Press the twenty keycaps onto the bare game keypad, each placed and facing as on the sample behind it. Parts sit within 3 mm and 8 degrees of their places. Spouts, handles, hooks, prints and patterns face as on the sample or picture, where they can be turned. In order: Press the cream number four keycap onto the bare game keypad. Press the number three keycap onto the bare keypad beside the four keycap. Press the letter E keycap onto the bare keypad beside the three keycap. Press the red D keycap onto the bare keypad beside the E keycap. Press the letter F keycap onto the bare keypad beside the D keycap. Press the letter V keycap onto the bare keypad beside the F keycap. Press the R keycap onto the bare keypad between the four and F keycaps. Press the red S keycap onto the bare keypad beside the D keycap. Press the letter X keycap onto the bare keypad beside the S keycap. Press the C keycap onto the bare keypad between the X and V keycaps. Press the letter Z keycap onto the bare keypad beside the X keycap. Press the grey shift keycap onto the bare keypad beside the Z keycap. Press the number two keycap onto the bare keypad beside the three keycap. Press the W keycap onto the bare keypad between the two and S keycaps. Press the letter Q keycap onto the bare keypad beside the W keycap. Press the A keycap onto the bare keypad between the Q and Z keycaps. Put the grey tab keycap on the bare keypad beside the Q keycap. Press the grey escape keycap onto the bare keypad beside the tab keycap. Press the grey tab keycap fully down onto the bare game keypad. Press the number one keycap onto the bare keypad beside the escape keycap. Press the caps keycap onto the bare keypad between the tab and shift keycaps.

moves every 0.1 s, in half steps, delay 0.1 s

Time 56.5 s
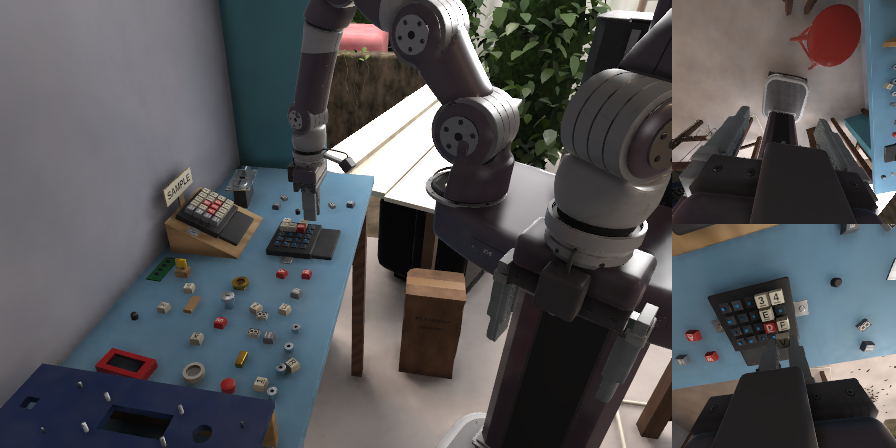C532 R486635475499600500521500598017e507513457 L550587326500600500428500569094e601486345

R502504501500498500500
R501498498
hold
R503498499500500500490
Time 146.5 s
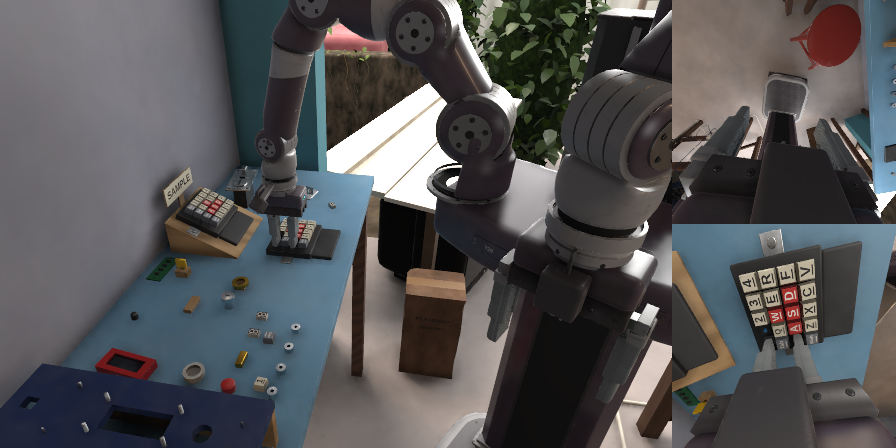C532 R472640457500600500598500480027e496519444 L550587326500600500428500569094e601487345

R503494499500498500500
R503478503500492500500
R501464509499484502500
R497466522499458502500
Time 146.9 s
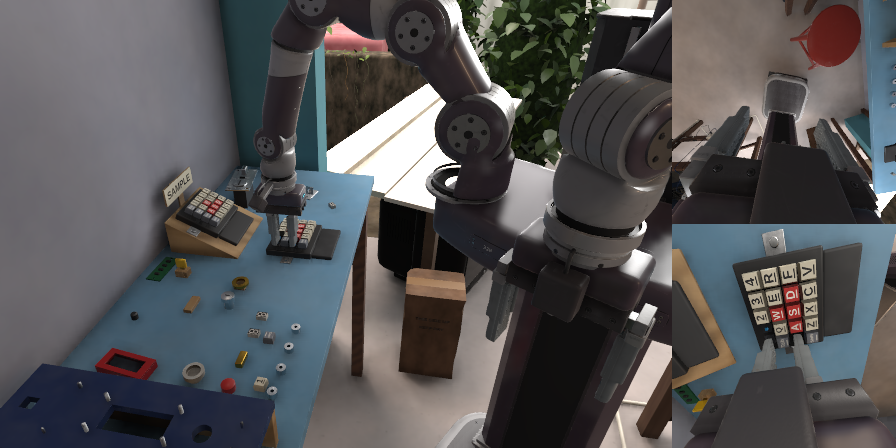C532 R471639457500600500598500483028e497517444 L549587326500600500428500569094e601486345

R494478536500432500500
R490490549500408500500
R486496559500394500500
R488498561500388500500
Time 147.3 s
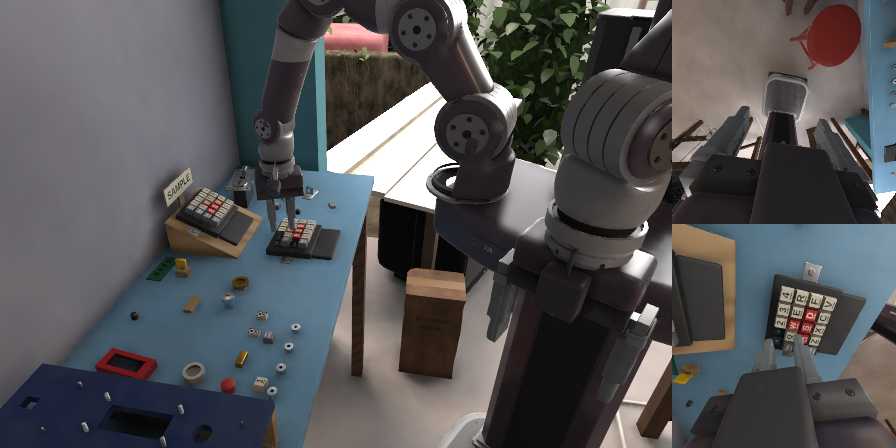C532 R470634464499600500596500529028e499515447 L550587326500600500428500569094e601486345

R490498560500386500500
R488498561500384500500
R488498561502384501500
R488498561501384503500
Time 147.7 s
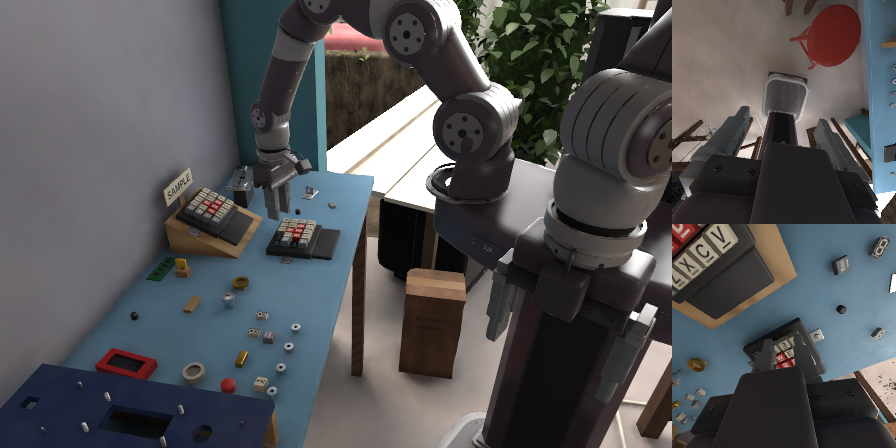C532 R467634478500600499542500591028e500519454 L550587326500600500428500569094e601486345

R488498559499386502500
R488498561501386503500
R489500562501386503500
R488498559502388501500
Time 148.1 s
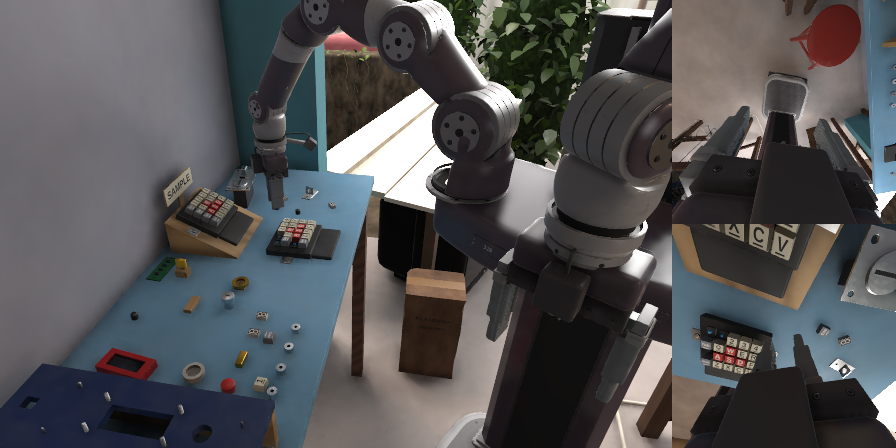C532 R464634491500600499458501591028e500524461 L550587326500600500428500569094e601486345

R490500554502396501500
R492512542501420503500
R495524528501446503500
R497528514502470501500
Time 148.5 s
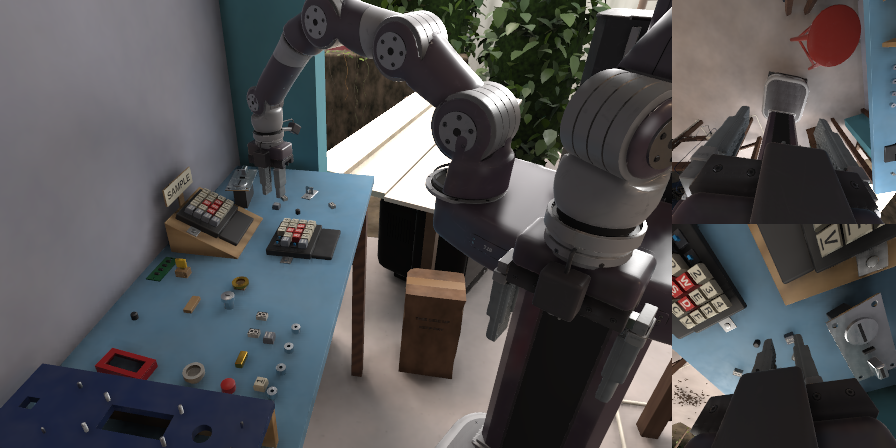C532 R462635503500600499408500539028e500531467 L550587326500600500428500569094e601486345

R501522504
R503512499
R501502498
hold
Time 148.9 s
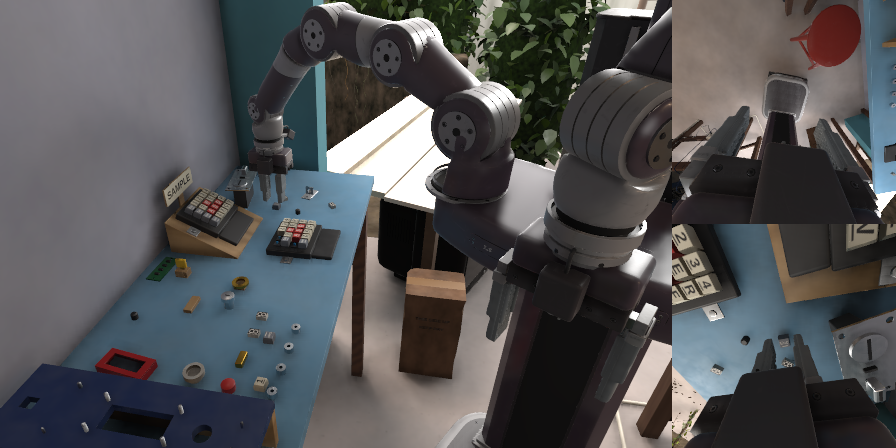C532 R462640505500600500404500527028e499536468 L550587326500600500428500569094e601486345

hold
R503516499
R504532499
R504528499
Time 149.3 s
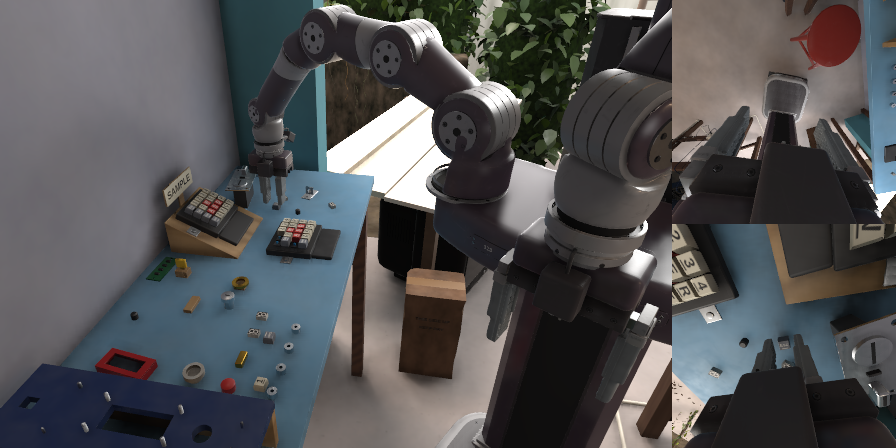C532 R462643505500600500404500527028e499537469 L550587326500600500428500569094e601486345

R503512499500498500485
hold
hold
hold
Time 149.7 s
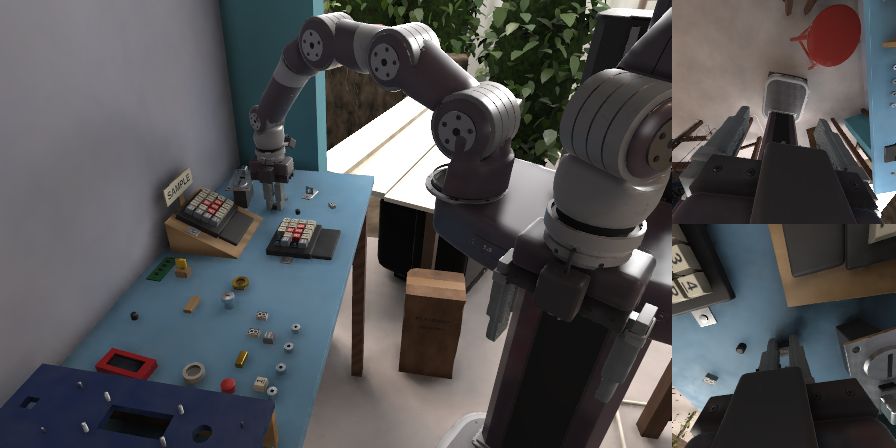C532 R462645505500600500403500526017e498540469 L550587326500600500428500569094e601486345

hold
R500498500500500500495
hold
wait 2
R504478489500510500500
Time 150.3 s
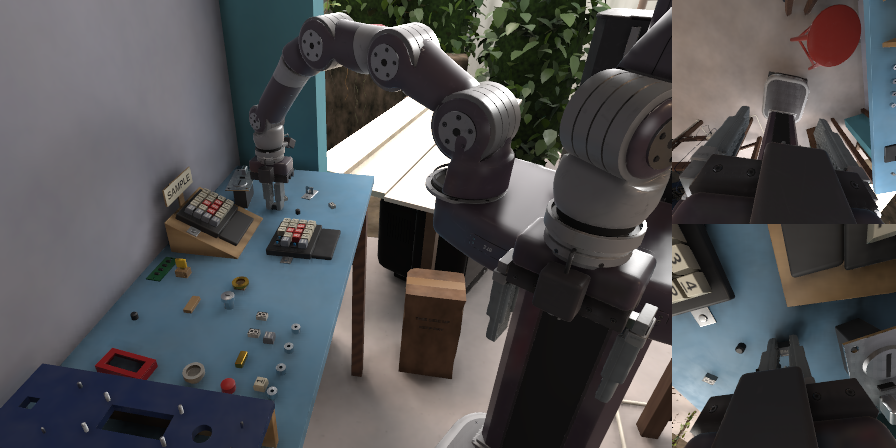C532 R462645505500600500403500526017e498540469 L550587326500600500428500569094e601486345

R504458476500524500500
R506444445500550500500
R511444413500578500500
R514462391499600497500
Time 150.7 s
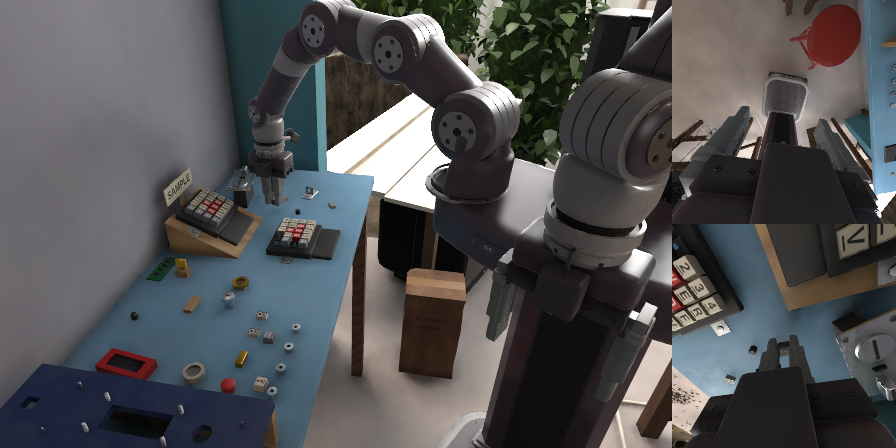C532 R462638499500600500410499545017e499531465 L550587326500600500428500569094e601486345

R515486382499610497500
R514498380498614499500
R514500384498610499500
R513504405498590499500
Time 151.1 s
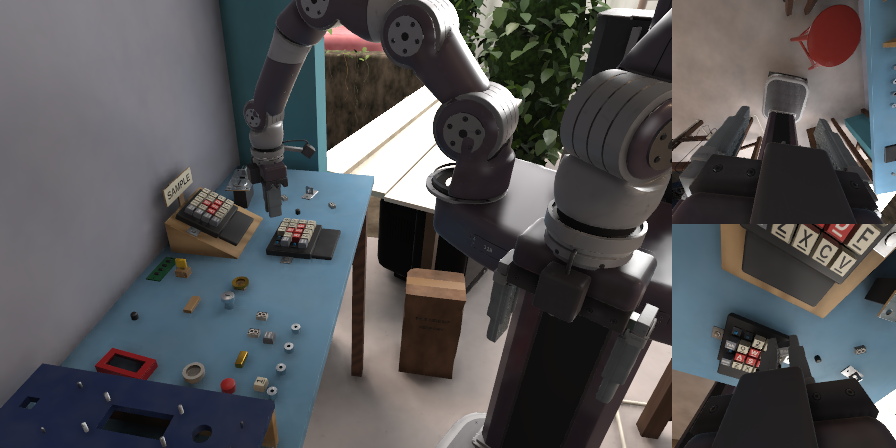C532 R464634475499600501468499595017e498519452 L550587326500600500428500569094e601486345

R511508432498566499500
R507510462498538499500
R503510484498514499500
R501506496
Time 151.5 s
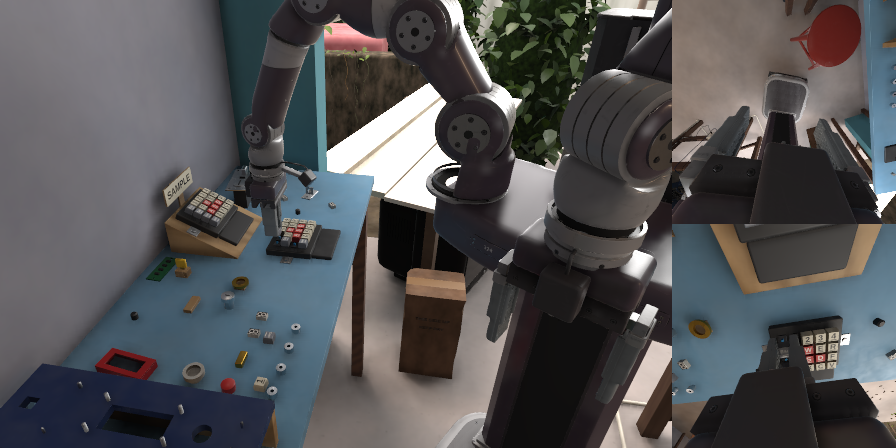C532 R466635460500600501519499598017e497517444 L550587326500600500428500569094e601486345

hold
hold
hold
R503506499500500500490
R502516501
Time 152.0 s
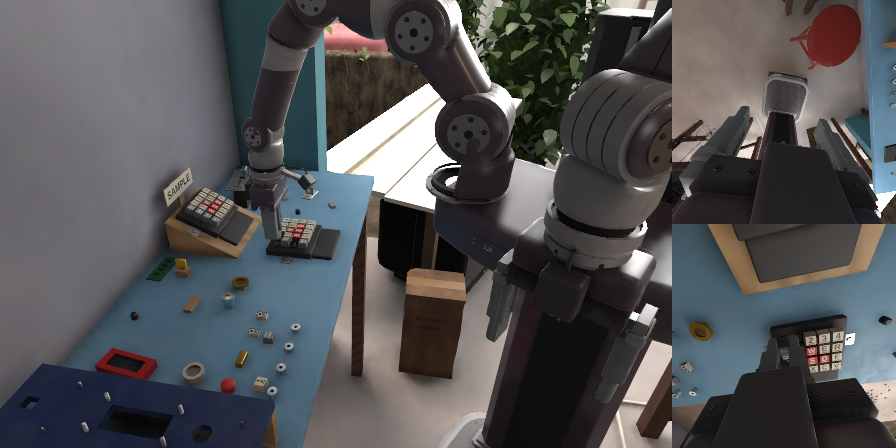C532 R466636459500600500519500598017e496518444 L550587326500600500428500569094e601486345

R502516501
R502514501
R503514499
R503520499
